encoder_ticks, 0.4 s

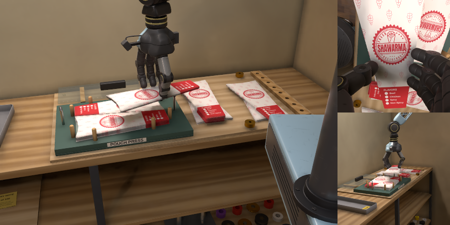R joints -41 36 6 103 -6 42 24, 527 475 138, 0 0 -100, 90 44 0, 56, tips 0 -41 175, 30 39 178, 0 39 178, -30 39 178. Torso joints 569. Camera -432 396 582, 87 4 -49, 4 -100 -1
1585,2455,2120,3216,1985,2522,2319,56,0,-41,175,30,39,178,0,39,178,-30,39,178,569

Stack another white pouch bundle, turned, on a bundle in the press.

1471,2490,2079,3147,2022,2550,2540,41,0,-38,175,30,37,177,0,37,177,-30,38,178,569
